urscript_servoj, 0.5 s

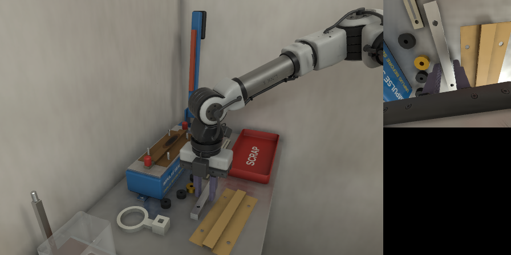R joints 50 99 -109 117 -91 69 134, 665 38 22, 0 0 -100, -93 -37 0, 25. Torso joints 688. Base. Camera 345 405 428, 64 -64 -43, -71 -71 0
servoj([0.8781, 1.7267, -1.8989, 2.0491, -1.5817, 1.2104, 2.3361])
rq_move(197)
set_torso([0.688])
set_base([0.000, 0.000, 0.0000])

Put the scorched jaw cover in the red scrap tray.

servoj([0.9069, 1.8020, -1.7946, 2.0702, -1.4699, 1.2683, 2.3107])
rq_move(185)
set_base([0.000, 0.000, -0.0006])
